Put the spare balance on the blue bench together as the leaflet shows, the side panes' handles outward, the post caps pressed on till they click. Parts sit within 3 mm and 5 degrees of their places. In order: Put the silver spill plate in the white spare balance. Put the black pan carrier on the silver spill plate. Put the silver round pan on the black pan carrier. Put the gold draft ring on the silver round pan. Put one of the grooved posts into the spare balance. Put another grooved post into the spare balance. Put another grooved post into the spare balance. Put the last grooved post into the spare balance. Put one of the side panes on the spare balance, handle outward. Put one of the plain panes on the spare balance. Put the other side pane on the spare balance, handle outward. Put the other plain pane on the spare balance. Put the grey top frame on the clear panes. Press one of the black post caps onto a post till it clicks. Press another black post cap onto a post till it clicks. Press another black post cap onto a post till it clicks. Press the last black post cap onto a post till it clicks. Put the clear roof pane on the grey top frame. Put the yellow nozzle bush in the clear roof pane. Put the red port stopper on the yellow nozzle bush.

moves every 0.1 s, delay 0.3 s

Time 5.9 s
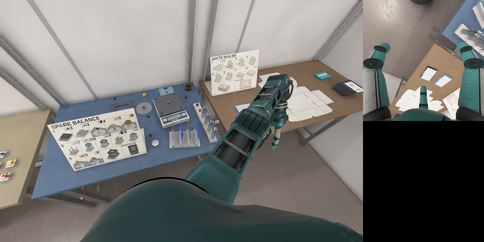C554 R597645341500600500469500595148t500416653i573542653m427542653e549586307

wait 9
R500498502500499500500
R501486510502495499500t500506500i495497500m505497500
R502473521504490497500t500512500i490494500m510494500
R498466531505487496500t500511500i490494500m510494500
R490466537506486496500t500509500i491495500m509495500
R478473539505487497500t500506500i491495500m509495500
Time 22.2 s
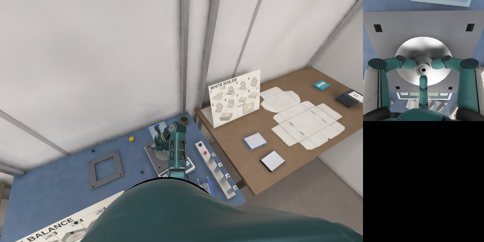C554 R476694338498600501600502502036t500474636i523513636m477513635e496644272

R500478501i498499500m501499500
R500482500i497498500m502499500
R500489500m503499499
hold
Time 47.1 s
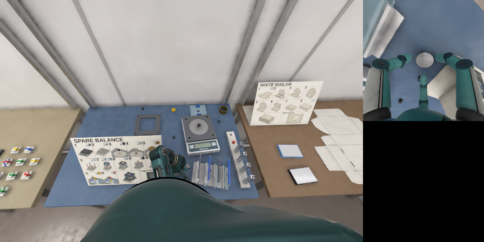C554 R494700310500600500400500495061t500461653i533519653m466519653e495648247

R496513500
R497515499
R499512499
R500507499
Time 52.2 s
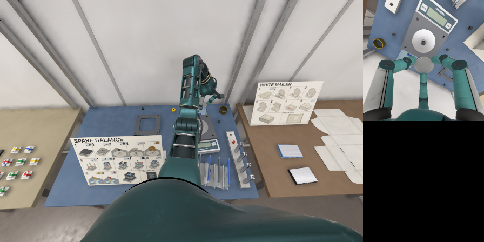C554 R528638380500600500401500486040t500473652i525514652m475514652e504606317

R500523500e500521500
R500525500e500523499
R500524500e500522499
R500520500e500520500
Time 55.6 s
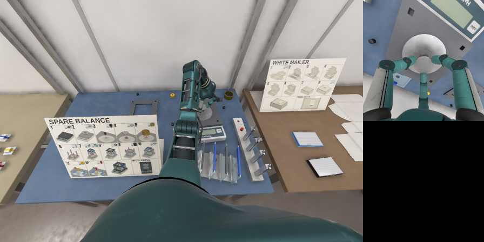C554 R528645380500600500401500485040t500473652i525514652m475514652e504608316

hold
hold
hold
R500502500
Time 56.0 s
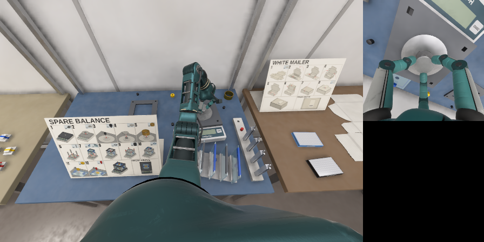C554 R529646380500600500401500485040t500473652i525514652m475514652e504609315

R500504500
hold
R500501500i486493495m514492494
hold
hold
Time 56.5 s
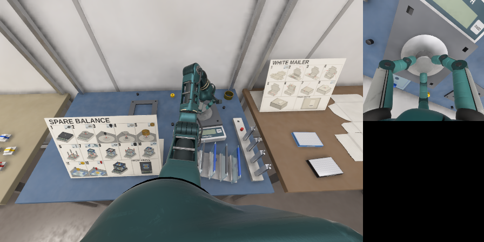C554 R529647380500600500401500485040t500473652i525514652m475514652e504609315

Rt500506498i493497498m507496498
Rt500499500i499500500m500500501
Ri501500500m499500500
Rt500498500i501501500m499501500
Rt500498500i502501500m498501500
Rt500498500i502501500m498501500
Rt500493500i505503500m495503500
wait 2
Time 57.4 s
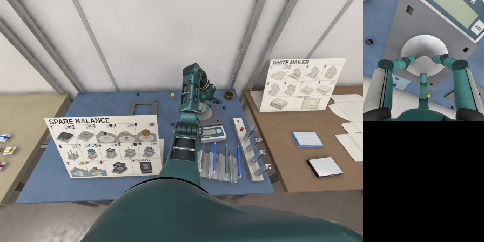C554 R529647380500600500401500485045t500470653i527516653m473516653e504609315

hold
R500495500
R500487500
R500485500
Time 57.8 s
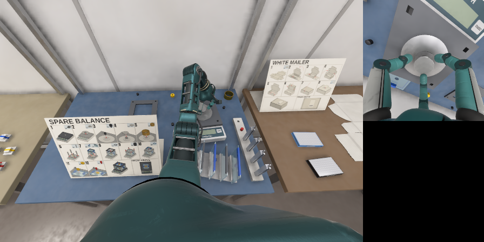C554 R529648380500600500401500485056t500464653i531518653m468518653e504610315

hold
hold
hold
R500500500
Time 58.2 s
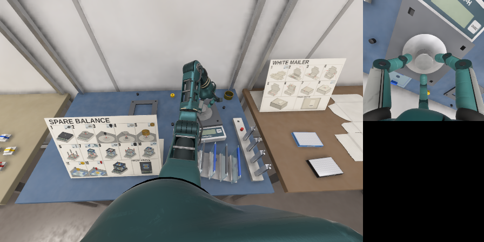C554 R529644380500600500401500485057t500463653i532518653m468518653e504608316

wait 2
R500488500t500495500i504502500m496502500
R500478500t500490500i508505500m492505500
R500482500
Rt500495500
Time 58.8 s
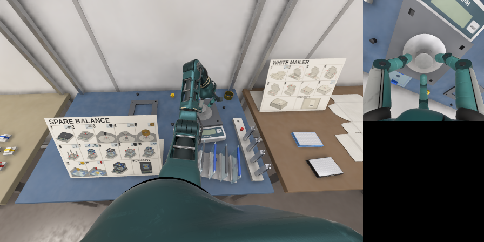C554 R529643380500600500401500485057t500463653i532518653m468518653e504608316

R500499500
hold
B501500499
B507500493
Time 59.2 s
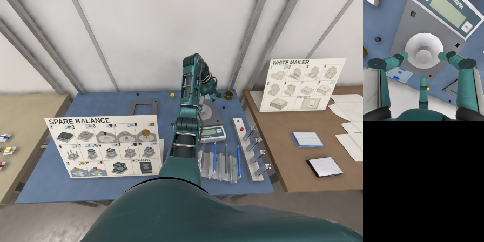C554 R529637380500600500401500485075t500454653i539523653m461523653e505606317

B519500482
B534499472
R500503504 B546499465
R500504505 B555499458
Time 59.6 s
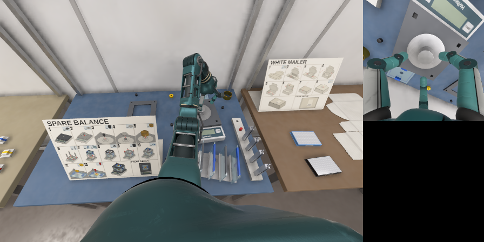C554 R529637380500600501401500485076t500454653i540523653m460523653e504606318

B560498451
B562498446
R502499499 B561498447
B556498450
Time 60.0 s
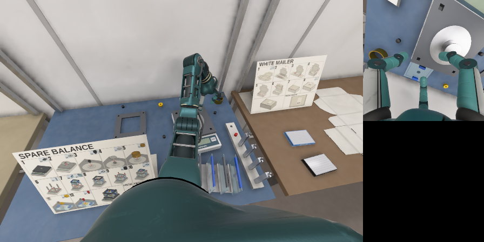C554 R529637380500600500401500485076t500454653i540523653m460523653e504606314

B547499457
B536499468
R500498497 B522500479
B509500491
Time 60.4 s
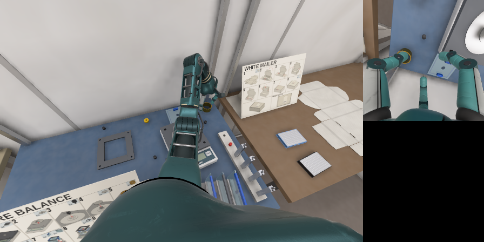C554 R529637380500600500401500485076t500454653i540523653m460523653e504605314

R499497496
R499498497
hold
hold
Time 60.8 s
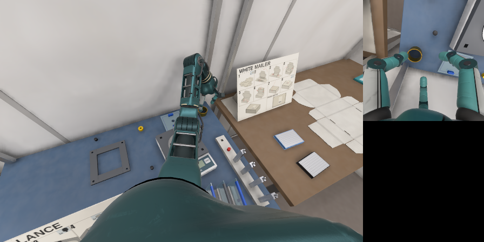C554 R529637380500600500401500485076t500454653i540523653m460523653e505605316

hold
hold
hold
hold
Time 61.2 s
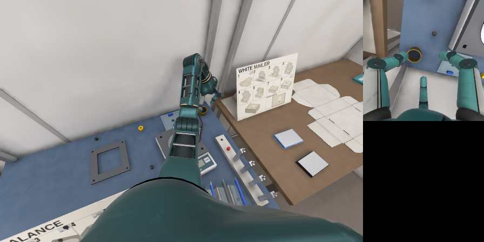C554 R529637380500600500401500485076t500454653i540523653m460523653e505606317

hold
R500501501500499500500
R501505504500495500500
R502510508500490500500
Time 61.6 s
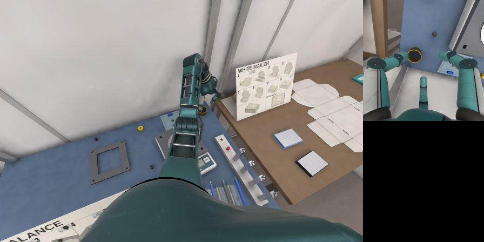C554 R529637380500600500401500485076t500454653i540523653m460523653e505606317

R503514511500486500500
R503516513500484500500
R503518514500483500500
R503518514500483500500
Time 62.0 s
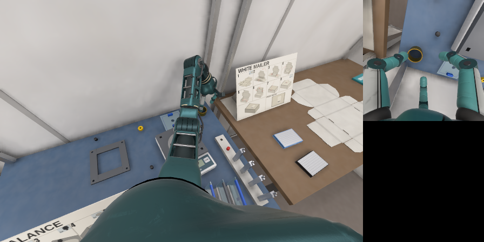C554 R529640383500600500403500475076t500454653i540523653m460523653e505606317

R503520514501483500500
R502521514501484500500
R501523510501488500500
R501522507501493500500
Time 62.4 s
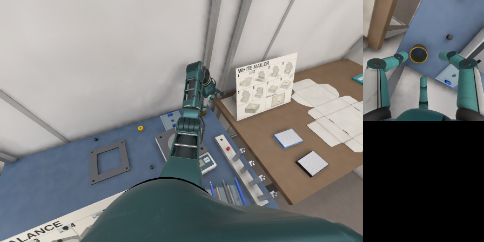C554 R531647388500600499412499452076t500454653i540523653m460523653e506606317

R500515503
hold
hold
hold
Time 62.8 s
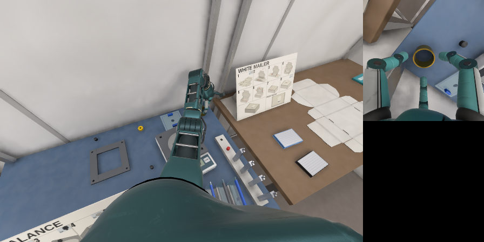C554 R531656392500600499420500439076t500454653i540523653m460523653e507606317

hold
R501507498
R501515497
R501517497
R501513499500499500500
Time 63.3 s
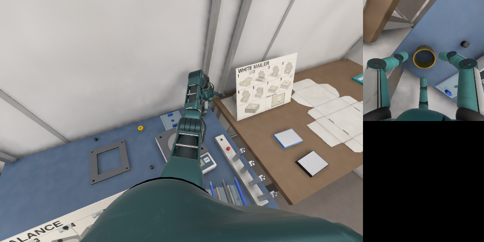C554 R531657392500600500421500439076t500454653i540523653m460523653e507606317

R500508500
hold
hold
hold
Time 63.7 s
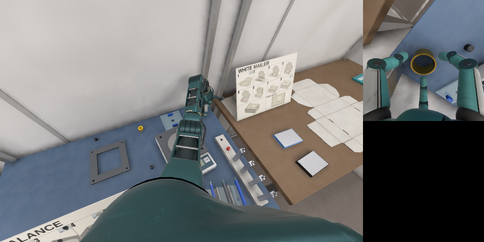C554 R531663391500600500421500439076t500454653i540523653m460523653e507608315

Rt500505500i495497500m505497500
hold
Rt500505500
Rt500506500i495497500m505497500
Rt500506500i495497500m505497500
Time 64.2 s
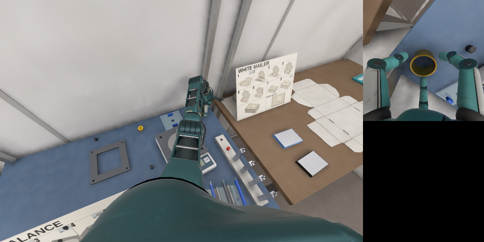C554 R531664392500600500421500439074t500455653i539523653m461523653e507608315

Rt500506500i495497500m505497500
Rt500506500i495497500m505497500
Rt500502499i498499499m502499499
Rt500506498i493496497m508496497
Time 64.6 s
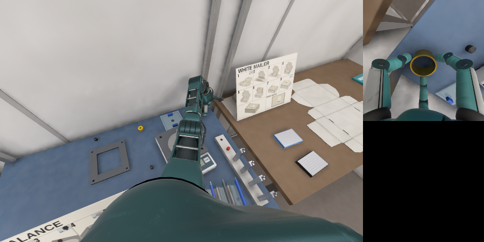C554 R531664392500600500421500439059t500462653i533519653m467519653e507608315

Rt500510496i488493495m513493495
Rt500512497i485491495m515491495
Rt500512497
hold
hold
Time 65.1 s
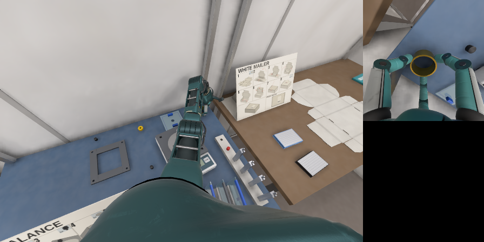C554 R531664392500600500421500439054t500465653i531518652m469518652e507608315

R500491500
R500480499
R499469495503501499500
R497463490505502499500
R494457485508503498500
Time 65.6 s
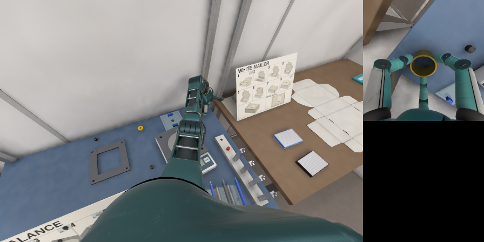C554 R531663391500600500421500439053t500465652i530517652m470518652e507608315

R493453483510503498500
R492452482510503498500
R492454483510502498500
R493461486508502499500
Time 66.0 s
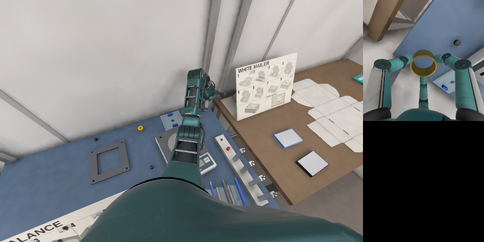C554 R530647388502600508419506441053t500465652i530517652m470518652e506614312

R495471489505502499500
R497483495503501500500
R499494499501500500500
R500499500
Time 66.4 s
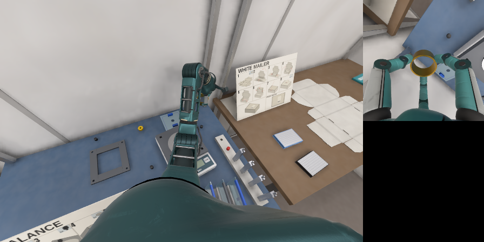C554 R527629381505597523418517446053t500465652i530517652m470518652e504618309

hold
hold
R500497500
R500492500e500492500
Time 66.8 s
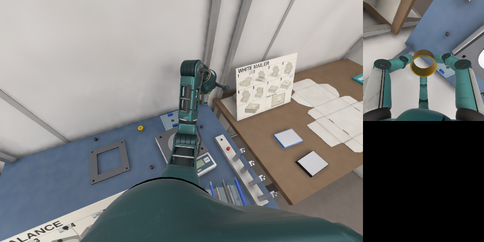C554 R526624380506597525417519447053t500465652i530517652m470518652e503618309

R500486500e500485499
R500480500e500480499
R500476499e500478501
R500473499e500476503
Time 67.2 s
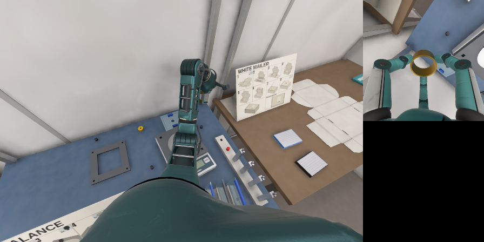C554 R526624380506597525417519447053t500465652i530517652m470518652e504618309

R500476500e500477502
R500479500e500479500
R500479500e500479500
R500478500e500479500
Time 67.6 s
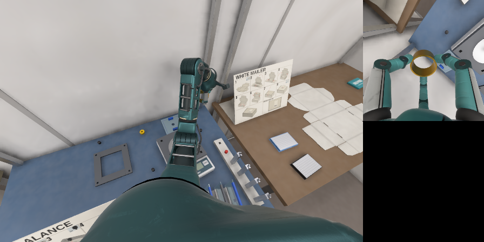C554 R526622380506597525417519447053t500465652i530517652m470518652e504618310

R500480500e500479500
R500480500e500479500
R500479500e500479500
R500478500e500478501
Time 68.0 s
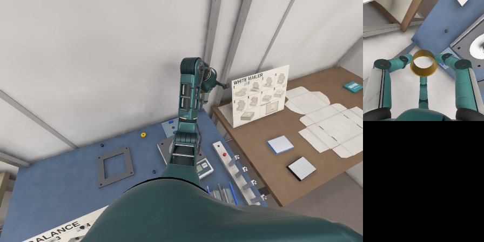C554 R526622380506597525417519447053t500465652i530517652m470518652e504618310

R500480500e500480500
R500480500e500480500
R500479500e500479500
R500479500e500479500
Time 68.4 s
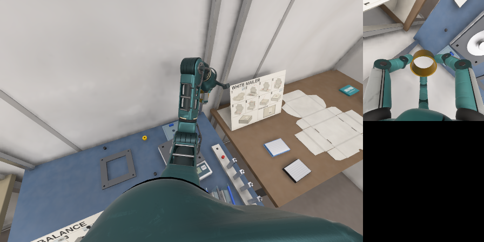C554 R527622380506597525417519447053t500465652i530517652m470518652e504618310

R500480500e500480499
R500480499e500479500
R499480499e500480499
R499484500e500482498
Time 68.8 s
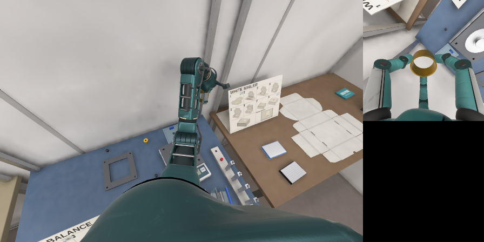C554 R527623380506597525417519447053t500465652i530517652m470518652e504618310

R500490500e500488498
hold
hold
hold
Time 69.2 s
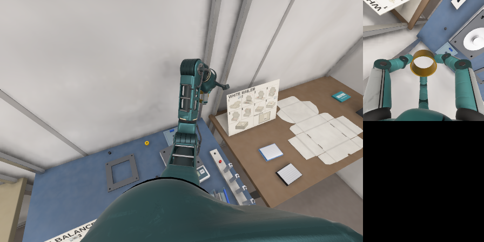C554 R526624380506597525417519447053t500465652i530517652m470518652e503618309

hold
hold
B499500499
B496500493
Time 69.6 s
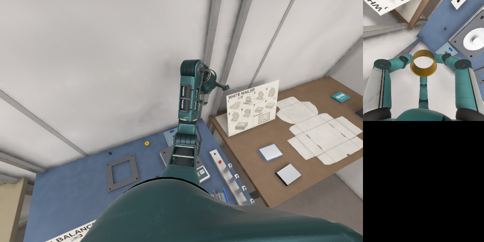C554 R527624380506597525417519447053t500465652i530517652m470518652e504618309

B491500482
B485500468
B479501456
R503498497 B473501446
R503498497 B468502438
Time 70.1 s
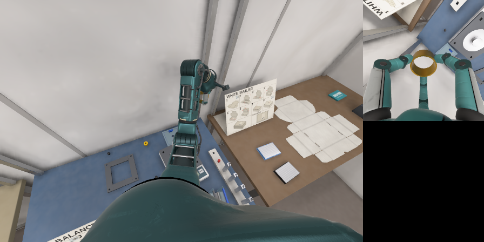C554 R527624380506597525417519447053t500465652i530517652m470518652e504617308

B465502431
R501499498 B463503426
B461503423
B461503423
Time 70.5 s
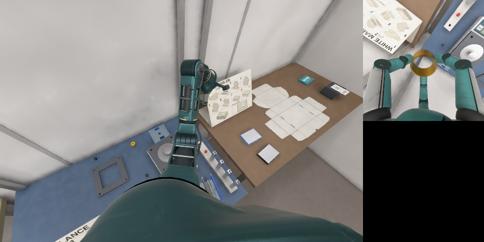C554 R527624380506597525417519447053t500465652i530517652m470518652e503617308

B462503425
B463503428
B466502433
B470502441
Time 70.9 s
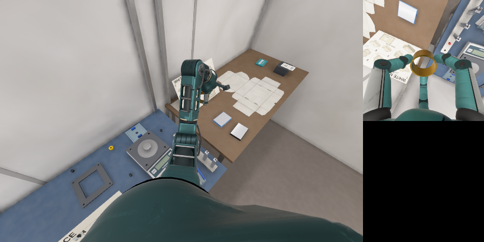C554 R527624380506597525417519447053t500465652i530517652m470518652e504617309

B475502449
B480501460
R497500502t500512496i487493496m514491495 B486501473
B492501485
